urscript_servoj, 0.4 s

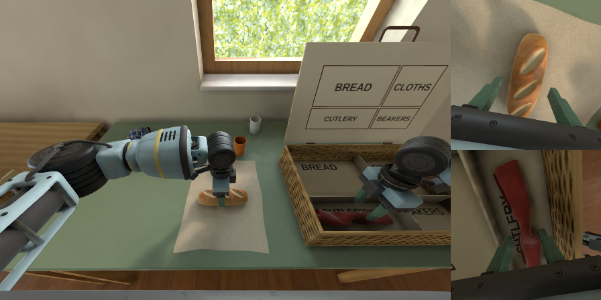R joints 94 80 -76 116 87 -90 -54, 387 -418 88, -10 0 -99, -99 -1 10, 45. L joints 103 15 -91 96 78 -87 -8, 460 14 54, 1 1 -100, 100 2 1, 80. Torso joints 419. Base. Head 0 45. Camera 189 0 529, 71 0 -70, 0 -100 0
servoj([1.6342, 1.3934, -1.3296, 2.0283, 1.5121, -1.5637, -0.9486]) # right
rq_move(151) # right
servoj([1.8058, 0.2679, -1.5877, 1.6763, 1.3556, -1.5258, -0.1399]) # left
rq_move(70) # left
set_torso([0.419])
set_base([0.000, 0.000, 0.0000])
set_head([0.0016, 0.7817])

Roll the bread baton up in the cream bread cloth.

servoj([1.6942, 1.3914, -1.2641, 2.0281, 1.5776, -1.6728, -0.9467]) # right
servoj([1.8373, 0.2698, -1.5558, 1.6940, 1.3916, -1.5653, -0.1322]) # left
set_head([0.0016, 0.7836])
